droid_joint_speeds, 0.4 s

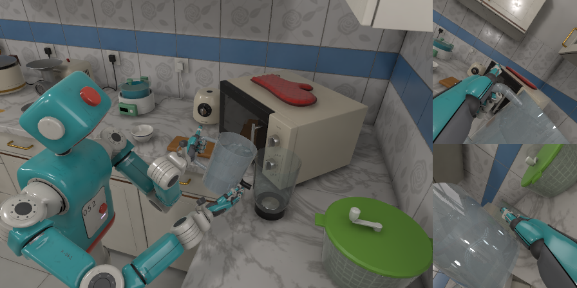R joints 64 13 -68 84 110 -5 63, 398 141 193, -19 93 32, 92 28 -27, 12, tips 45 58 57, 20 77 77, 3 82 82, -13 77 78, -28 65 67. L joints 50 -1 -30 119 -86 -106 106, 351 186 297, 84 55 2, 54 -83 -10, 0, tips 36 -66 51, 15 -27 39, 4 -29 34, -8 -27 31, -19 -29 39. Torso joints 388. Camera 544 -431 701, -24 81 -54, 95 30 2

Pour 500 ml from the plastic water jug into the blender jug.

[0.30, 0.07, -0.46, 0.14, 0.12, 0.39, 0.21, 0.81, 0.000, 0.000, 0.000, 0.000, 0.000, 0.000, 0.000, 0.000, 0.000, 0.000, 0.000, 0.000, 0.000, 0.000, 0.000, 0.00, 0.00, 0.00, 0.00, 0.00, 0.00, 0.00, 1.00, 0.000, 0.000, 0.000, 0.000, 0.000, 0.000, 0.000, 0.000, 0.000, 0.000, 0.000, 0.000, 0.000, 0.000, 0.000, 0.000]
